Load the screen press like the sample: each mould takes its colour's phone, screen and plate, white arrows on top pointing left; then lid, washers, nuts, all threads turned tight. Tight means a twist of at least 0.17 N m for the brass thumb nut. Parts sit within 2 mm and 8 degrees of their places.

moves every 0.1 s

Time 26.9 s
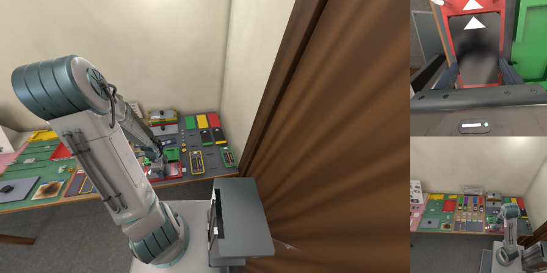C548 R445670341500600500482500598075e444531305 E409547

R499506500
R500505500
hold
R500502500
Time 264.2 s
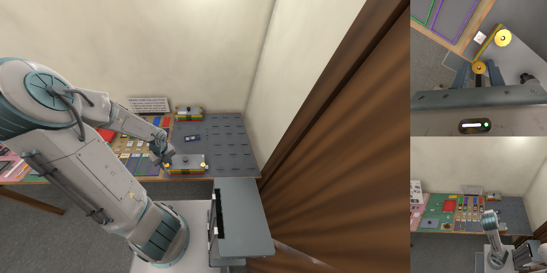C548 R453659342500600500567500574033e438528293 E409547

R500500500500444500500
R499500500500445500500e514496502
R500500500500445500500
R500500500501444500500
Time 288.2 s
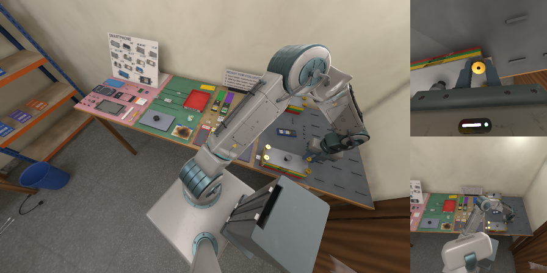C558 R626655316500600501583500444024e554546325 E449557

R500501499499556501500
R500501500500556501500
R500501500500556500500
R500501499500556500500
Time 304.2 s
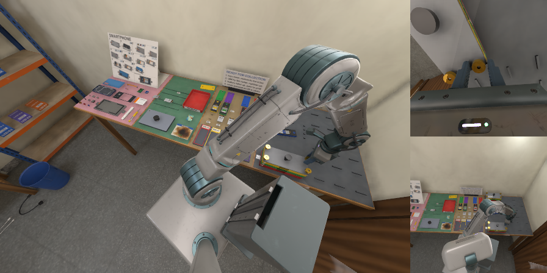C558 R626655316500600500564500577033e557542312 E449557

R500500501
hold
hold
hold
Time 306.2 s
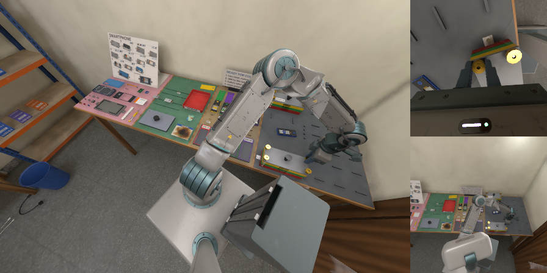C558 R626655316500600500436500424023e552558342 E449557

R501501499500556500500e498518517
R500501499499557500500
R500501499499557500500
R500501498500556501500
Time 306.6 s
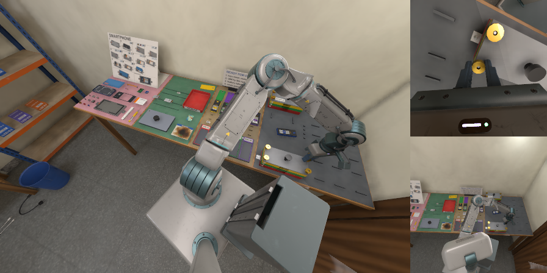C558 R626655316500600500400500497023e550565348 E449557

R500501498500556501500e501518512
R500501498500556501500
R500501498499557500500
R500502498499553500500e499517510
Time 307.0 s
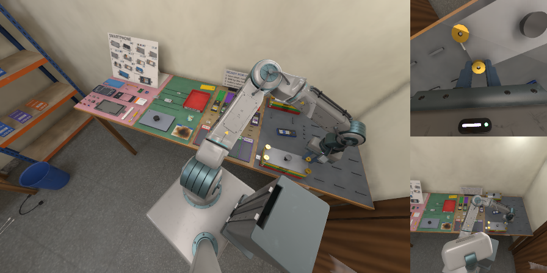C558 R626655316500600500430500572023e550572353 E449557

R500502498499533501500
R499502498500508501510
R499502499500479500500
R500501500500456499500e500489494
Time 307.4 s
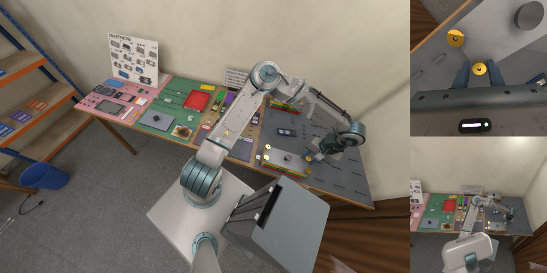C558 R626656316500600500435500576033e550573354 E449557

R500500500500445499500
R500500499500444500500
R500499499500444500500e501485489
R500499500500444500500
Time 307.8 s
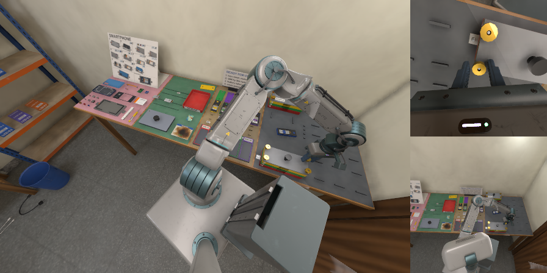C558 R626656315500600500400500504033e551567350 E449557

R499500501500443499500
R500500500500443499500
R500500500500444500500e502485487
R500499500500444500500
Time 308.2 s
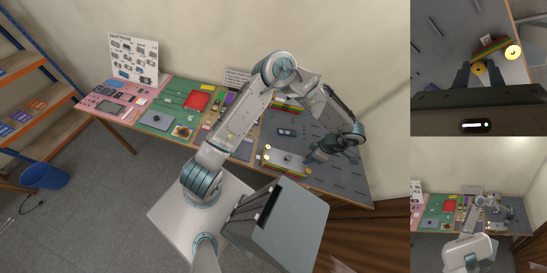C558 R626656316500600500438500421033e551560344 E449557

R500499500500444500500
R500500499500444499500
R500500500500444499500e502487484
R500499501500444500500
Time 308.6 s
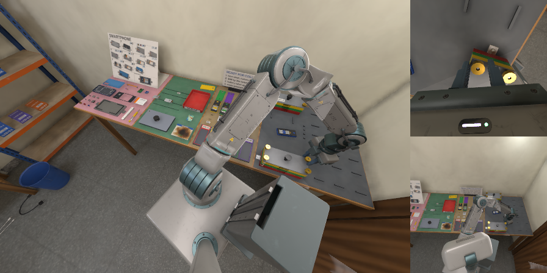C558 R626656316500600500517500401033e553553336 E449557

R500499501500444500500
R500500499500444499500
R499500499500444499500
R500499500500444500500
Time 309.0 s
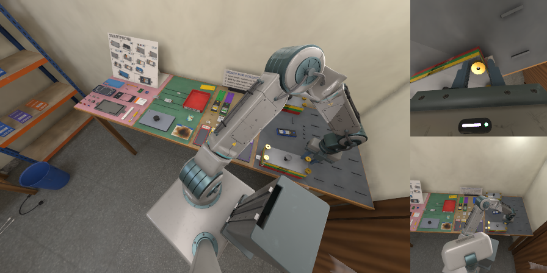C558 R626656316500600500584500447033e554548328 E449557

R500499500500444500500e503493484
R500500500500444499500
R499500500500444499500
R500499500500444500500
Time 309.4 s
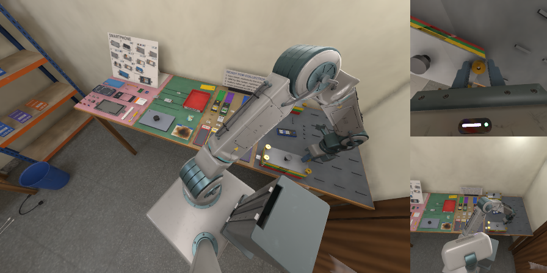C558 R626656316500600500596500527033e555544320 E449557

R500500500500444500500
R500500500500448499500
R500499500500467499500
R500499500500488500500
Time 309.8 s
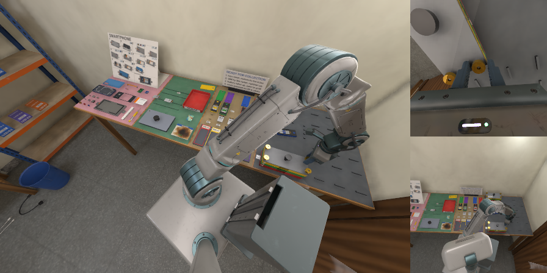C558 R626656316500600500564500577033e557542313 E449557

hold
hold
R500500499500524500483
R500500500500547500500
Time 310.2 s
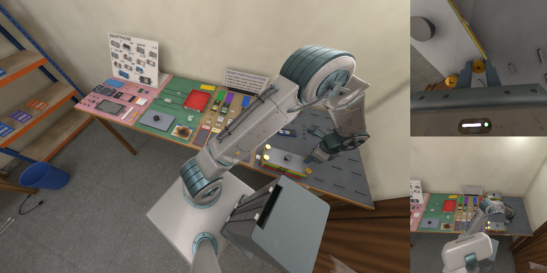C558 R626656316500600500573500568023e557542314 E449557

R500500501500555500500
R500500501500556501500e496508522
R500501501500556501493
R500501501500556500504
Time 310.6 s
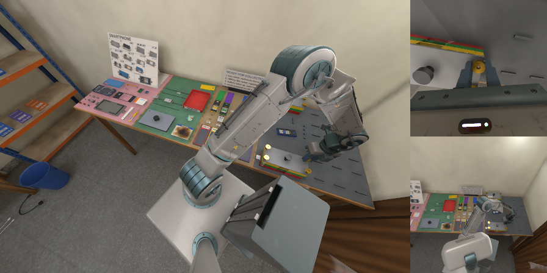C558 R626656315500600500600500492022e555545322 E449557

R500501501500556500500
R501501501500557501500
R501501500500557501500
R501501500500556500500e497514522
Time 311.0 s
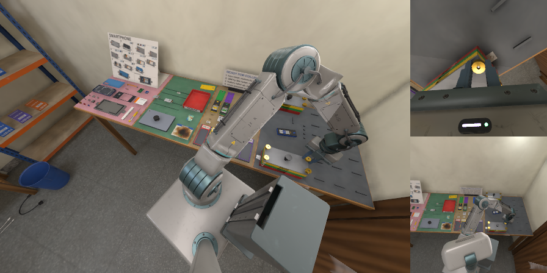C558 R626656316500600500552500415022e554549330 E449557

R501501500500556500500
R501501500500556500500
R501501500500556501500
R501501500500556501500
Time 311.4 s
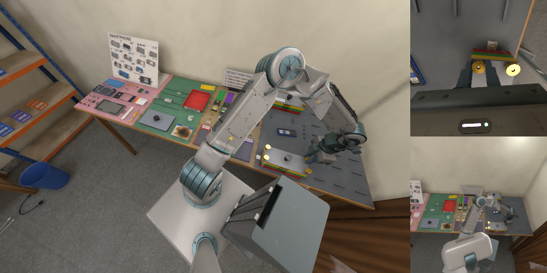C558 R625656316500600500482500402022e552555338 E449557

R501501499500557500500e498518519
R501501499499557500500
R501501499499556501500
R501501499500556500500
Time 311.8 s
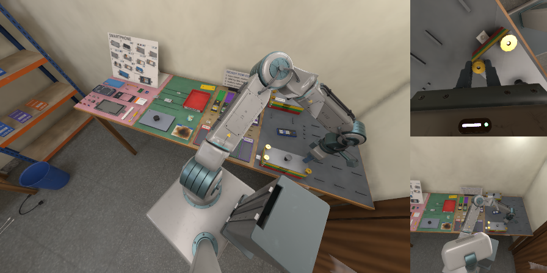C558 R626655316500600500410500456022e551562346 E449557

R501501498500556500500e499518515
R500501498499556501500
R500501498499557501500
R500501498500557501500
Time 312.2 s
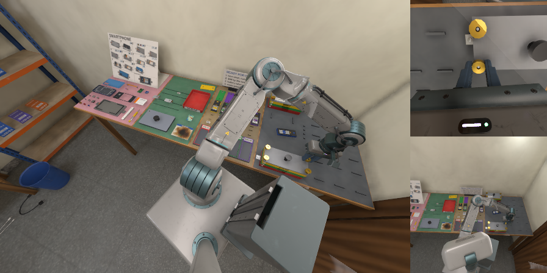C558 R626656316500600500407500538022e550569351 E449557

R500501498500557501500e500519511
R499501498499553501500
R499501498499533501500
R499501498500512500500
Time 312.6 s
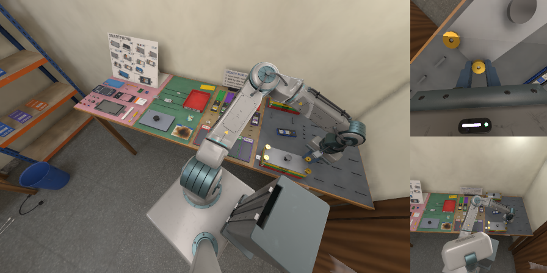C558 R626656316500600500444500583022e550575355 E449557

R500500500500499500500
hold
hold
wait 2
R500500499500501500500
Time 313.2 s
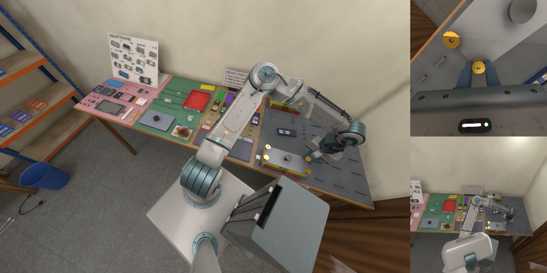C558 R626656316500600500443500582022e550575355 E449557

R500500499500504500500
hold
hold
hold
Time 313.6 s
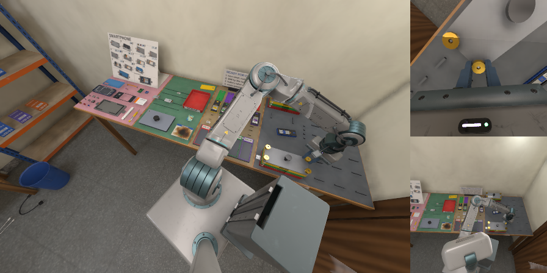C558 R626656316500600500445500584022e550575355 E449557

R500500500500501500510
hold
hold
hold
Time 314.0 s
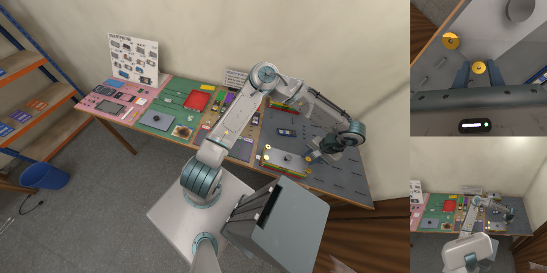C558 R626656316500600500446500584032e550575355 E449557

R500493500
R500482500
R500468502500493500500
R501455505500480500500e491477493
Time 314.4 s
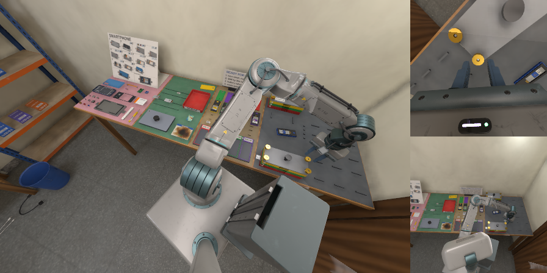C558 R626646317500600500440500580032e549571354 E449557

R503456508500467500537e491475490
R504467511500457500500e494477488
R505477512500451500500e496479487
R505480512500450500500e497481488
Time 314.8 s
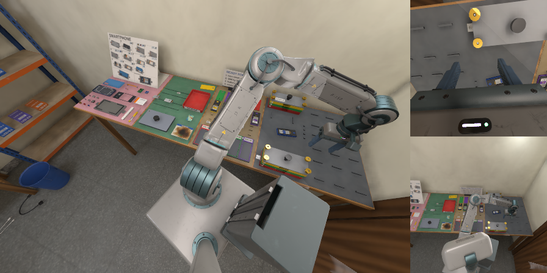C558 R628632321500600500404500527069e546561349 E449557

R504482511500455500500e497484489
R503485509500463500500e498487490
R503489507501472500500e499491492
R502492504501481500500e499493494
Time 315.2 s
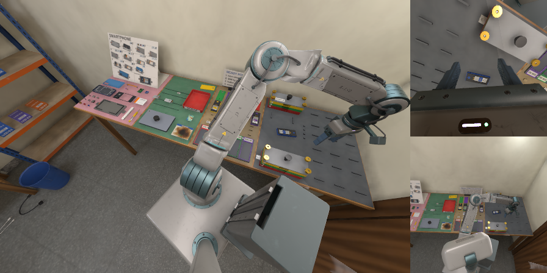C558 R629626325500600500403500477069e545555345 E449557

R501496503500489500500
hold
hold
hold
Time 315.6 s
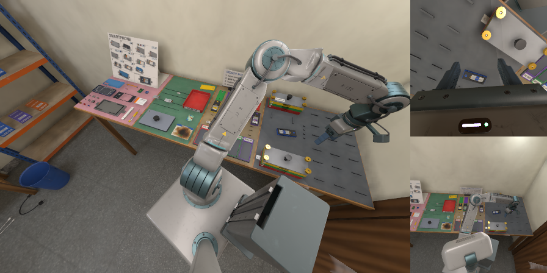C558 R629626325500600500404500470069e545554344 E449557

hold
hold
hold
hold
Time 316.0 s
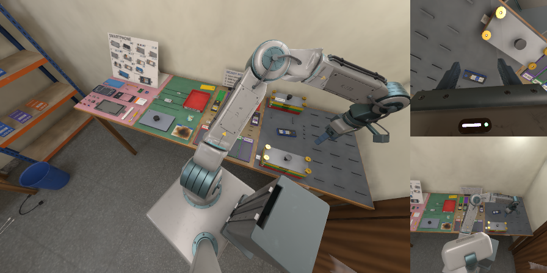C558 R629626325500600500404500471069e545554344 E449557

hold
